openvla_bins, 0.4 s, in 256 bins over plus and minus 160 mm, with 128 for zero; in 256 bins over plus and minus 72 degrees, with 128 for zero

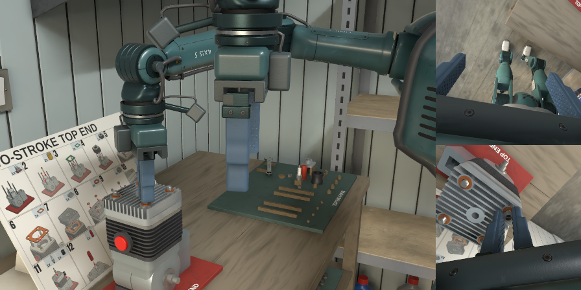R -118 78 747, -1 96 28, 37 26 -89, 12. L 29 15 491, 0 96 29, 17 -29 94, 110. Base. Camera 516, 0 -96 -29

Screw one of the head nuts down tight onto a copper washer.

128 131 129 128 128 128 0 128 128 128 128 128 128 255 128 128 128
